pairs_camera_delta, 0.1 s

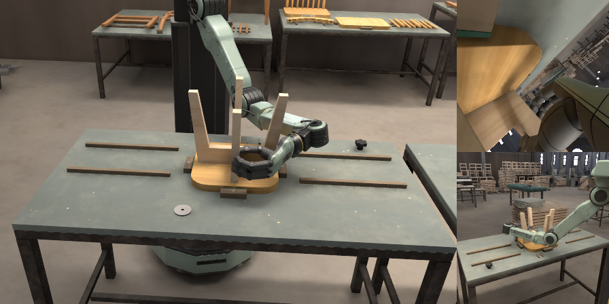R 33 22 1294, -99 -12 7, -14 76 -64, 44, tips 19 26 148, 28 91 150, 5 86 151, -16 83 146. Base. Camera 753, 2 -87 -49

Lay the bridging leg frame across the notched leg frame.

position x=+18 y=+2 z=-1 rotation rx=+0.1 ry=+0.0 rz=+0.0 grip=+20 thumb thumb_x=+1 thumb_y=-12 thumb_z=+0 index index_x=+0 index_y=+10 index_z=+0 middle middle_x=+0 middle_y=+11 middle_z=-1 ring ring_x=+0 ring_y=+13 ring_z=+0 | base forward=+0 left=+0 turn_left=+0.0
